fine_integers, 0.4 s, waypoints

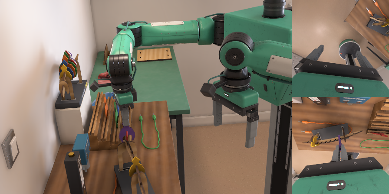R 633 -83 237, 0 -1 -100, -23 -97 0, 5. L 528 349 374, 0 -1 -100, -1 -100 1, 110. Camera 1054 951 852, -40 -81 -43, -88 47 -7
63254,-8251,23750,31153,-3655,35,493,52807,34862,37401,31297,-113,15,11000

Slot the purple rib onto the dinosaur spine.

63557,-8281,21473,31157,-3518,22,0,52805,34845,37407,31303,-116,19,11000
